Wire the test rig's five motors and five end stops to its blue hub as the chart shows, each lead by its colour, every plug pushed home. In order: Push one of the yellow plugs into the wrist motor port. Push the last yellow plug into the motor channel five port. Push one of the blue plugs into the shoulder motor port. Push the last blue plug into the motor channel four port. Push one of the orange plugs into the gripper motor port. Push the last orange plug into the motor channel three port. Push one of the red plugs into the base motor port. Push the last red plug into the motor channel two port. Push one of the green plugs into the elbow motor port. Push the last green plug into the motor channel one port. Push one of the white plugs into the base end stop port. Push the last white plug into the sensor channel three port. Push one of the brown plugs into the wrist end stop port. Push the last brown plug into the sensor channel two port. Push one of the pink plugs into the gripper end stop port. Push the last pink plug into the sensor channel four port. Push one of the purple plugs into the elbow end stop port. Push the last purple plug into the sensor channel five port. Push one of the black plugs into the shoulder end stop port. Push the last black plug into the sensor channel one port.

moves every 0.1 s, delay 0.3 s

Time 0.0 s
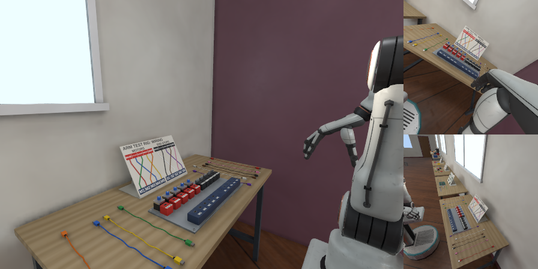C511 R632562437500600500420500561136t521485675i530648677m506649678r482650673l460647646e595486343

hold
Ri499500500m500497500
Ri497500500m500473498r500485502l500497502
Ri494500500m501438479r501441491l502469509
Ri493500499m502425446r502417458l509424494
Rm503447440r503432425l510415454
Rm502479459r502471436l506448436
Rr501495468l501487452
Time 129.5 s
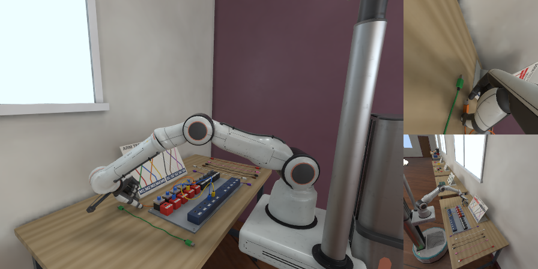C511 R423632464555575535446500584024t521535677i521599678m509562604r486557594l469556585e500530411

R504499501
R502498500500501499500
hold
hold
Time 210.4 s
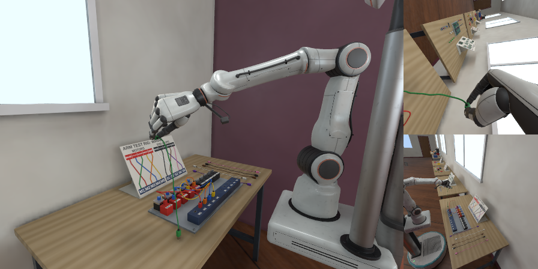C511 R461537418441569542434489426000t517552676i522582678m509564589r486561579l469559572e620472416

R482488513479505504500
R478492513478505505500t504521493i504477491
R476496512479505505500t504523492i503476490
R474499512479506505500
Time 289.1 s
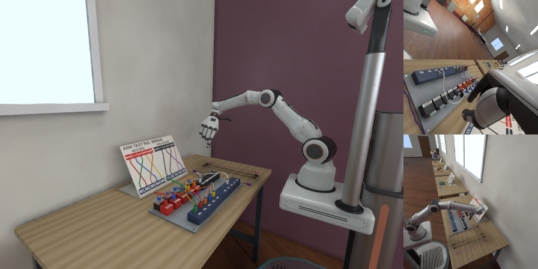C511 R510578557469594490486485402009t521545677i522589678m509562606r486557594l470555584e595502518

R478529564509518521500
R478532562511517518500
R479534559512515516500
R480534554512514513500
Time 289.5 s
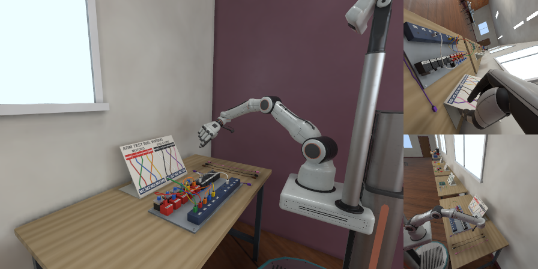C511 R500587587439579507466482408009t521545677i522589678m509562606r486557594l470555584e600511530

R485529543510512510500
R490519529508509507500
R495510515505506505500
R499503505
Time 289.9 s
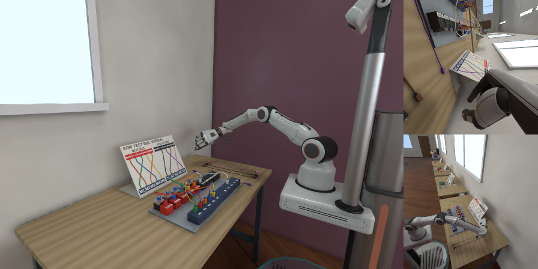C511 R492600610429564529453487413009t521545677i522589678m509562606r486557594l470555584e599525538

hold
hold
hold
hold
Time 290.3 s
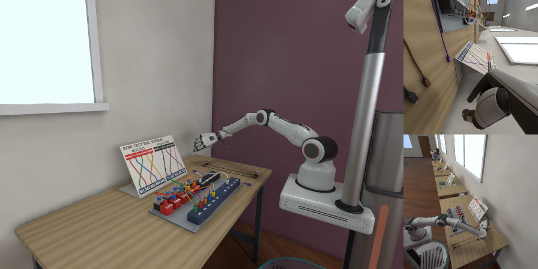C511 R489605619428557539446489416009t521545677i522589678m509562606r486557594l470555584e599530541

R500499499
R500499498
hold
hold
hold
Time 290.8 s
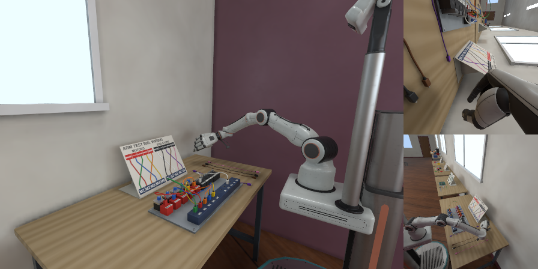C511 R489605619428557539446489417009t521545677i522589678m509562606r486557594l470555584e599530540

R513512493500498500500
R527527486500496500500
R537539481500495500500
R540545480500494500500
R532543483
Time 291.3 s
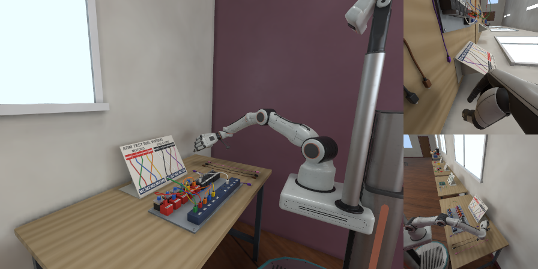C511 R491607618428557538447490416009t521545677i522589678m509562606r486557594l470555584e599529540

R523538488
R512527493
R505519497
R501509499
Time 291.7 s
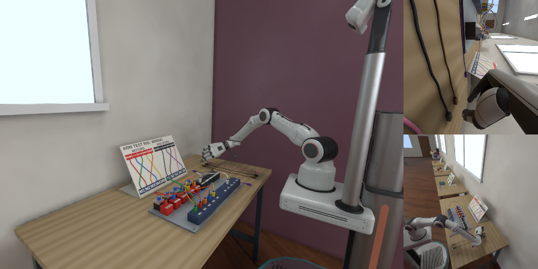C511 R505625610425557534453489413009t521545677i522589678m509562606r486557594l470555584e604529543

hold
Rt507498501i500499500
Rt508497501
Rt507501501i500497500
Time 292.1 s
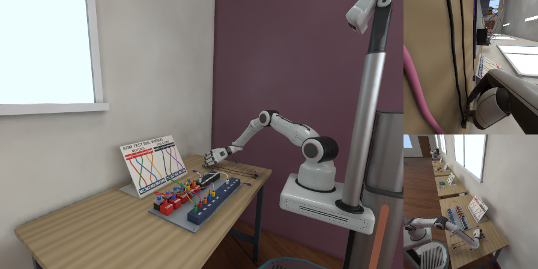C511 R508633608425556534453490412007t516547676i522589678m509562606r486557594l470555584e604532544

R500505498t505503501i500495500
Ri501495500
Rt505505501i501493500
Rt505506500i501492499
Rt505507500i501491499
Rt505508500i501490499
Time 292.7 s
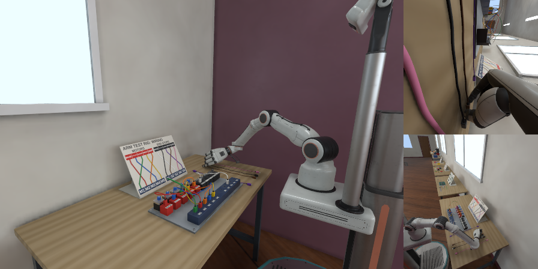C511 R508633608425556534453490412005t516548677i522587679m509562606r486557594l470555584e604532544

R500505499t504507500i501490499
Rt505505498i502491497
Rt505511496i502485495m500500496r500500497l500501498
Rt506518494i504479492m500499495r500500496l501500496
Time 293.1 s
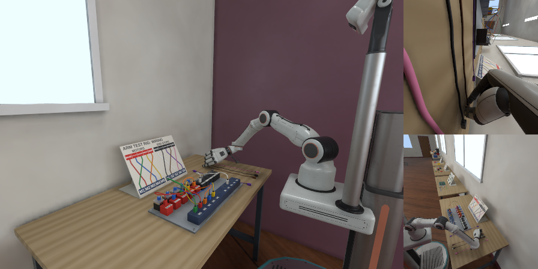C511 R508633608425556534453489412000t517552677i522584680m509562606r486557594l470555584e604532544

Rt505519494i504477492r500500496l501501496
Rm500500495r500500496l501501496
Rm500500495r500500496l501501496
Rm500500496r500501496
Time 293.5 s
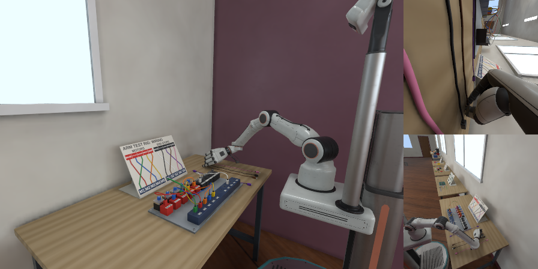C511 R508633608424556533453489412000t518554677i522583680m509562602r486557591l470556582e604532544

Rm500500496r500501496l500501497
Rm500500496r500501496l500501497
R501504499t505521493i504474491m500500496r500501496l500501497
R501499499t506523492i505472489m500500496l500501497
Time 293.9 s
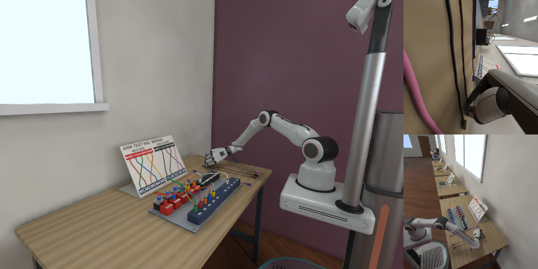C511 R508633608424556533453489412000t517555677i522583680m509562597r486557586l470557578e604532544

R501490500i505471489m500501497r499502498
R501471500501500499500t505524491m500501497r499502498l500501499
R500452499t505523492i504475490m500502498
R500437499t505520493i504478492r500502499
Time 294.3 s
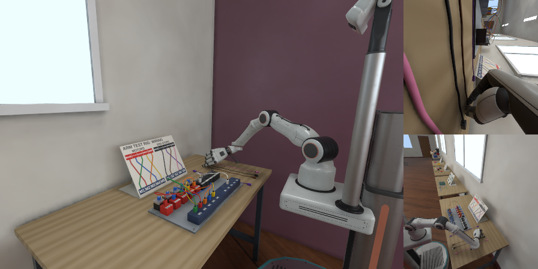C511 R508632608425557533453489412000t518555677i522582680m509562592r486559581l469558573e604532544

R501430498t506523492i505476491
R506425496t506526491i505474490
R510425493
R517429489i502474489
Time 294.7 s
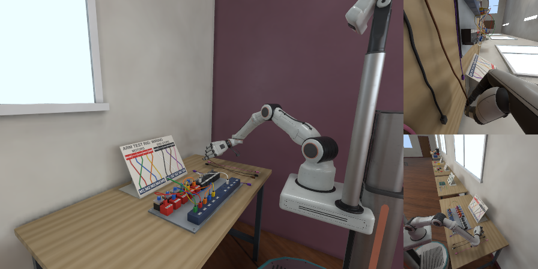C511 R508615608425557534453490413000t517554677i522581679m510564589r486561580l469559572e606520539

R523437485t506525491
R529443481
R535448477
R543455473
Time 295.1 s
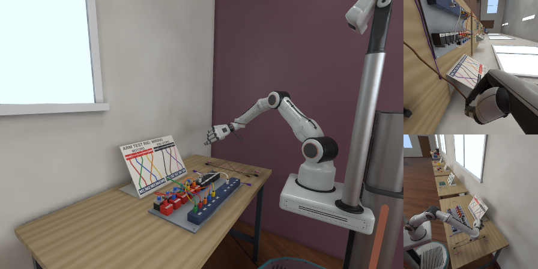C511 R512583605425557534452490413000t517554677i525581679m510564589r486561580l469559572e612502529

R547461470t508525491
R546469470
R542474473
R538478476
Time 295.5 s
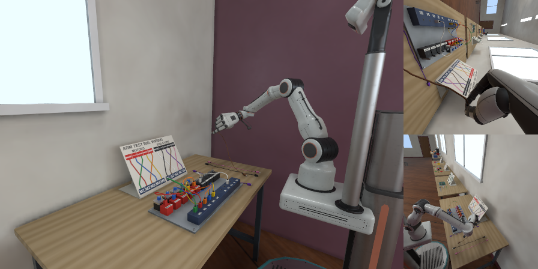C511 R527561595425557535452490413000t517554677i525580679m510564589r486561580l469559572e623486513

R532481479
R525483484
R518484488499499499500
R511484493t509526491
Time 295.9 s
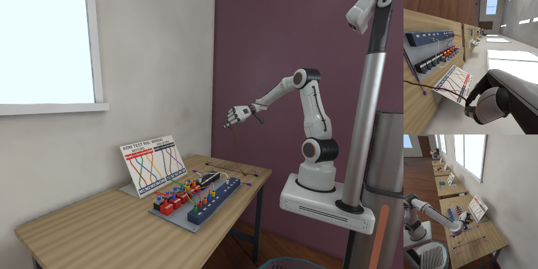C511 R543550584425556535452490413000t517554677i525580679m510564589r486561580l469559572e632477497

R507482497499501501500
R509477504499508511500
R512472510500516522500t508523492i501477491
R512472515500521528500t509525491i502476490
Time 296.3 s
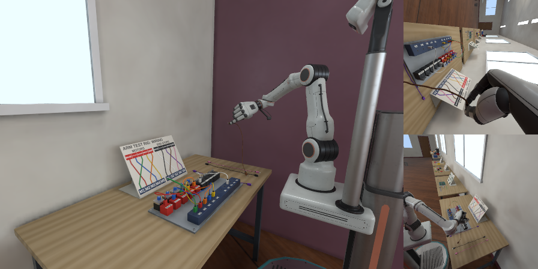C511 R553542577425557534452490413000t517554677i525580679m510564589r486561580l469559572e635474489

R508477519499524529500t509526491i503475490
R502484522498526529500
R497489522499525527500
R492495521499525523500
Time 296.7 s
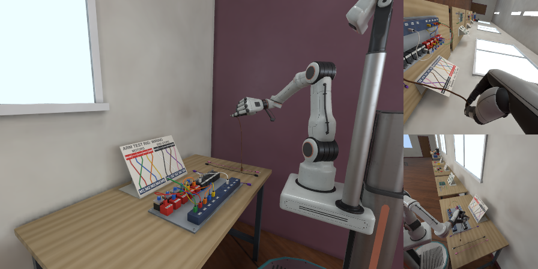C511 R557529581421536550440476423000t518554677i523581679m510564589r486561580l469559572e638472481

R488499520498524520500
R483501519498524517500
R478502519498523514500
R473502519497523511500
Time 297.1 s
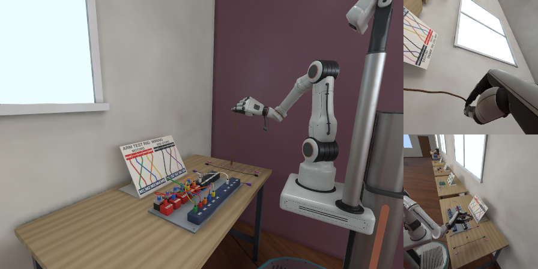C511 R557522592437509577431449449000t519553677i524581679m510564589r486561580l469559572e638472478

R470502520496523510500
R467502521494523509500
R464503522492523508500
R462503522490523508500
